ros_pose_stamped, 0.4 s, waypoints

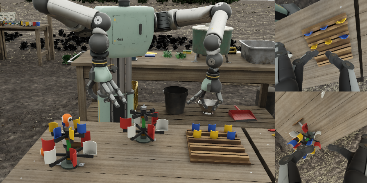R 554 -290 1133, -1 0 -100, 82 57 -1, 34, tips 0 -27 129, 23 102 129, 0 25 131, -23 101 131. L 551 249 1028, -6 3 -100, 79 61 -3, 18, tips 0 21 145, 23 -100 132, 0 -15 146, -23 -100 132. Base. Camera 1661 -599 1550, -87 37 -31, 39 92 1
right_pose: {position: {x: 0.5540, y: -0.2904, z: 1.1334}, orientation: {x: -0.466, y: -0.885, z: 0.004, w: 0.004}}
right_gripper: {position: 0.0344}
right_thumb: {thumb_x: 0.0000, thumb_y: -0.0271, thumb_z: 0.1288}
right_index: {index_x: 0.0230, index_y: 0.1024, index_z: 0.1293}
right_middle: {middle_x: 0.0000, middle_y: 0.0250, middle_z: 0.1308}
right_ring: {ring_x: -0.0230, ring_y: 0.1009, ring_z: 0.1307}
left_pose: {position: {x: 0.5507, y: 0.2493, z: 1.0283}, orientation: {x: -0.440, y: -0.898, z: 0.001, w: 0.032}}
left_gripper: {position: 0.0179}
left_thumb: {thumb_x: 0.0000, thumb_y: 0.0210, thumb_z: 0.1447}
left_index: {index_x: 0.0230, index_y: -0.0997, index_z: 0.1318}
left_middle: {middle_x: 0.0000, middle_y: -0.0146, middle_z: 0.1463}
left_ring: {ring_x: -0.0230, ring_y: -0.0997, ring_z: 0.1317}
base: {forward: 0.0000, left: 0.0000, turn_left: 0.000}

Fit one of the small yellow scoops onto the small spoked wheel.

right_pose: {position: {x: 0.5539, y: -0.2906, z: 1.1335}, orientation: {x: -0.466, y: -0.885, z: 0.004, w: 0.004}}
right_gripper: {position: 0.0345}
right_thumb: {thumb_x: 0.0000, thumb_y: -0.0273, thumb_z: 0.1289}
right_index: {index_x: 0.0230, index_y: 0.1020, index_z: 0.1298}
right_middle: {middle_x: 0.0000, middle_y: 0.0256, middle_z: 0.1304}
right_ring: {ring_x: -0.0230, ring_y: 0.1032, ring_z: 0.1285}
left_pose: {position: {x: 0.5488, y: 0.2227, z: 1.0024}, orientation: {x: -0.650, y: -0.759, z: 0.013, w: 0.038}}
left_gripper: {position: 0.0169}
left_thumb: {thumb_x: 0.0000, thumb_y: 0.0183, thumb_z: 0.1448}
left_index: {index_x: 0.0230, index_y: -0.1007, index_z: 0.1306}
left_middle: {middle_x: 0.0000, middle_y: -0.0164, middle_z: 0.1465}
left_ring: {ring_x: -0.0230, ring_y: -0.1028, ring_z: 0.1290}
base: {forward: -0.0001, left: 0.0001, turn_left: 0.000}
